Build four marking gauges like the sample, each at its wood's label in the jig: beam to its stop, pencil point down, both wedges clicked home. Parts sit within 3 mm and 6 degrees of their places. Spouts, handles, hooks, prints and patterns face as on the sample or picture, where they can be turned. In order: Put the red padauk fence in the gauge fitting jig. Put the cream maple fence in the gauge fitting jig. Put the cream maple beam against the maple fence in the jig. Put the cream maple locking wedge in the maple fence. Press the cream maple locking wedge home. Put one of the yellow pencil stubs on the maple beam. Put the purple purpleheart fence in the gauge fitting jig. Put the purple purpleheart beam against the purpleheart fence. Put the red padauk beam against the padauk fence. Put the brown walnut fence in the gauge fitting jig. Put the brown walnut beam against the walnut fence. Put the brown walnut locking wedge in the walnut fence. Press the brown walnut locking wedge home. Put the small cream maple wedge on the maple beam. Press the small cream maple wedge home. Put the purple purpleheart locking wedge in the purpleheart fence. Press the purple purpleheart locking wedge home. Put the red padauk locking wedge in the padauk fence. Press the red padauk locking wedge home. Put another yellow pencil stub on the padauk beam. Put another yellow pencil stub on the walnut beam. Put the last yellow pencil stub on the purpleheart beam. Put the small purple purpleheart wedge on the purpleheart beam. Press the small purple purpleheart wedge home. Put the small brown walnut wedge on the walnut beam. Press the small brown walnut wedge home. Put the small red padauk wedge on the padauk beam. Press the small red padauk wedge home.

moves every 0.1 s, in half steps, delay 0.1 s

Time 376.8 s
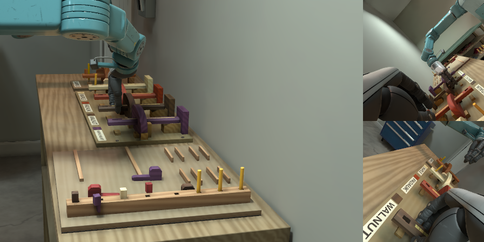C516 R463588593501600505474496596014t515531624i524560626m506561625e459519502 L449559670520585451468553579005t515463624i521444625m504443625e369546692

Rt500504499i500498499m500498499
Rt500499500i500501500m500501500
Rt500499500i500501500m500501500
Rt500498500i500502500m500502500
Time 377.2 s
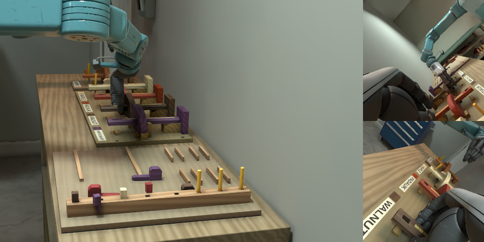C516 R464588594501600505474496596018t515529624i524561626m507562625e459519502 L448559670520585451468553579005t515463624i521444625m504443625e369546692

Rt500498500i500502500m500502500
Rt500496500i500506500m500505500
Rt500497500
Rt500499500
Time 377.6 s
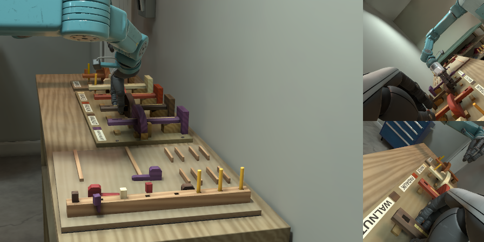C516 R464588594501600505474496596026t515526624i524566626m507567625e459519502 L449559670520585451468553579005t515463624i521444625m504443625e369546692

hold
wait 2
R500468500
R500436500
R500418500e495456493
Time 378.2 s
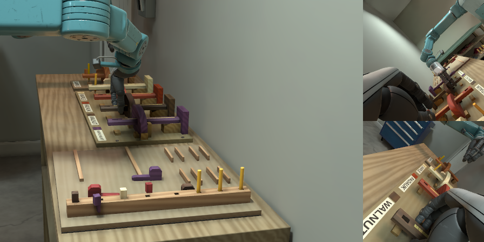C516 R464584594501600505474495596027t515526624i524568626m507568625e459516501 L449559670520585451468553579005t515463624i521444625m504443625e369546692

R500422500e494456496
R500448500
hold
hold
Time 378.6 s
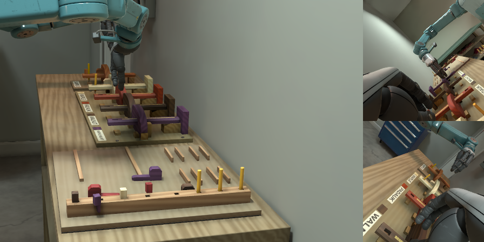C516 R464571594501600505474496596027t515526624i524568626m507568625e458510501 L448559670520585451468553579005t515463624i521444625m504443625e369546692

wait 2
Rt501499500i500502500
Rt500491502i498511502m499492494
Rt500478502i497525502m498481478
Rt500468500i495530499m499479463
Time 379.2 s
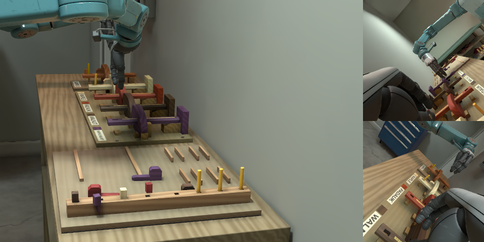C516 R464571594501600505474496596033t515521625i523575627m506562621e458510501 L449559670520585451468553579005t515463624i521444625m504443625e369546692

Rt500471497i494525496m501488462
Ri494514496m501496474
hold
Rm500499495
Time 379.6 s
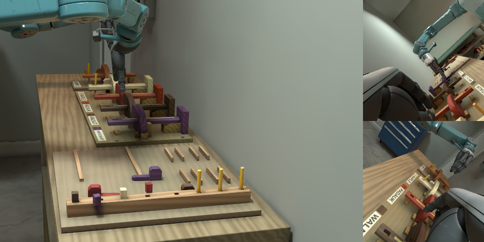C516 R464571594501600505474496596071t515489623i516605624m506545578e458510501 L449559670520585451468553579005t515463624i521444625m504443625e369546692

hold
R503500492500504500500t501510502i500495502
R509500479500508500500t501516502i500489502
R518502456501516502500t500515501i500489502
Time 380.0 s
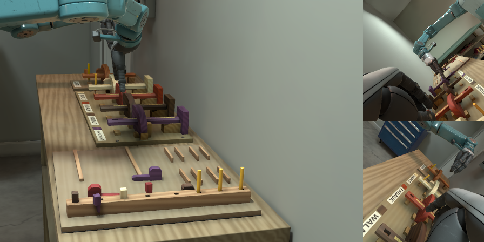C516 R465571593501600505476496597065t515493624i515603625m506544575e458510499 L449559670520585451468553579005t515463624i521444625m504443625e369546692

R528504428501526502500t500510500i500488500
R536506405498536501500t500509499i500490499e474486411
R541504392498540501500t500511499i500491499e465484406
R544506386498542501500t500512500i500489500e458488405
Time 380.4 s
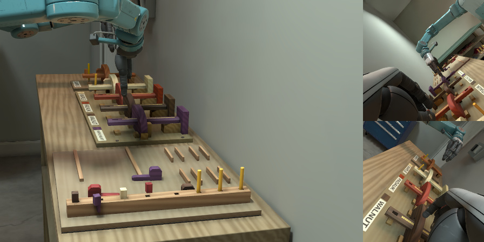C516 R471572577501600504496496600042t515509624i515587625m506544575e453508482 L449559670520585451468553579005t515463624i521444625m504443625e369546692

R545506386500542500500t500511500i500487500e454500406
R544506386500542500500t500509500i500488500e449506415
R544506386498542501500t500501500i500497500m500500499e445508421
R544506386498542501500t500498500i500499500e445522425
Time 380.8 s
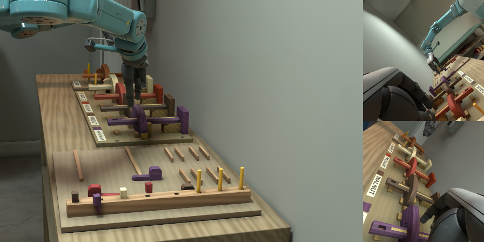C516 R480573553502600504526495596022t515521624i515573625m506544575e442509463 L449559670521585451468553578005t515463624i521444625m504443625e369546692

R545508386498542501500t500502500i500497500e445532432
R545506386500542500500t500504499i500495499
R545506386500542500500t500501500i500499500
R544506386498542501500t500502500i500499500
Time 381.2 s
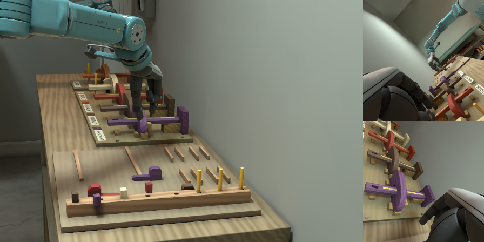C516 R489575529503600504554495584019t515523624i516570625m506544574e430515450 L449559670521585451468553579005t515463624i521444625m504443625e369546693

R545506386498544501500t500506499i500494499m500500498
R545506386498544501500t500501500i500499500m500500501
R545508386500542500500t500506499i500494499m500500499
R545506386500542500500t499498501i499503501m500500501
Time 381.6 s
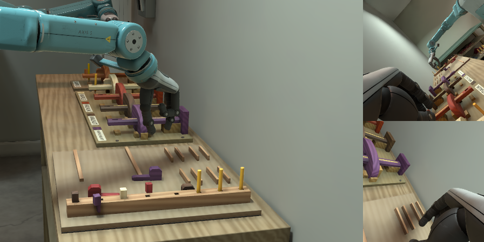C516 R499576505503600502577496563015t515525624i516568625m506544573e422520444 L448559670520585451468553579005t515463624i521444625m504443625e369546693

R544506386500542500500
R543512391498542501500t500496501
R541524396498540501500t500498500i500501500m500500501
R534532414497532499500
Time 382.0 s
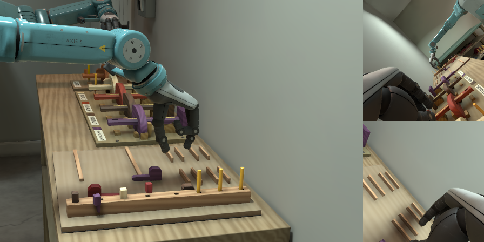C516 R508578482503600502593497538018t515524625i515570626m506544574e419522442 L448559670520585451468553579005t515463624i521444625m504443625e369546693

R523532441499522498500
R513522469499512498500
hold
R501502497
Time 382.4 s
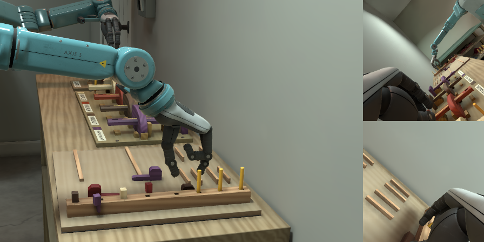C516 R512584471504600501597496524019t515523624i515570625m506544574e419523443 L449559670520585451468553579005t515463624i521444625m504443625e369546693

hold
hold
R501508502
R501516502501498502500
R501526502
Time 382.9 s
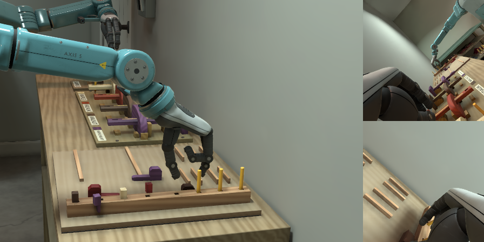C516 R512585471504600501597496524019t515523624i515570625m506544574e420523443 L448559670520585451468553579005t515463624i521444625m504443625e369546693

R500534500
R500530500
R500522500
hold
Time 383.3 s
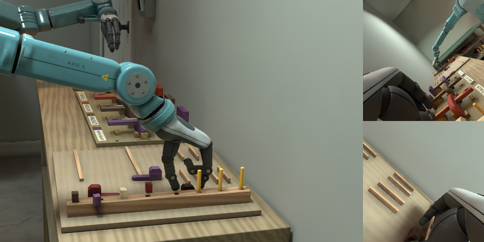C516 R512591471503600501597497525019t515523624i515570625m506544574e421523444 L449559670520585451468553579005t515463624i521444625m504443625e369546693

hold
Rt500503500i500497500
Rt500505500i500495500
Rt500505500i500495500
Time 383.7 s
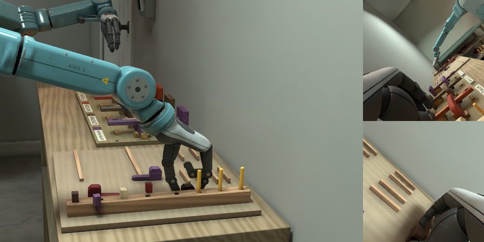C516 R512591471503600501597497525016t515525624i515568626m506544574e421524444 L448559670520585451468553579005t515463624i521444625m504443625e369546693

Rt500505500i500495500
Rt500504500i500495500
Rt500504500i500495500
R500502500t500502499i500497499
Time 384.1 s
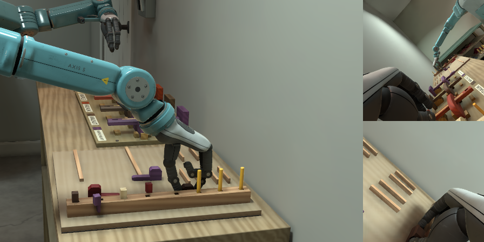C516 R512591471503600501597497525010t515528624i515564626m506544574e421524444 L448559670520585451468553579005t515463624i521444625m504443625e369546693

Rt501506498i501494498m500500498
Rt501510497i501490497m500500497
Rm500500497
Rt501510498i502489497m500500497
R498496505m500500497
R496494510m500500497
R496494517i501490497m500500497
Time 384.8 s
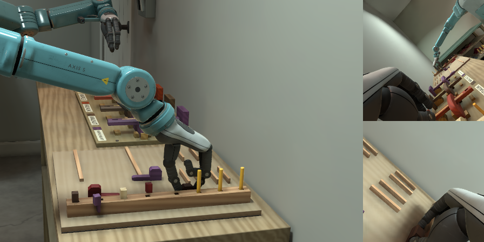C516 R512591472503600501597497525009t515529624i516563625m506544570e421524444 L449559670520585451468553579005t515463624i521444625m504443625e369546693

R496498521
R496504517m500500497
R498506510t501508498i501492498
R499506503t500503499i500497499m500500501
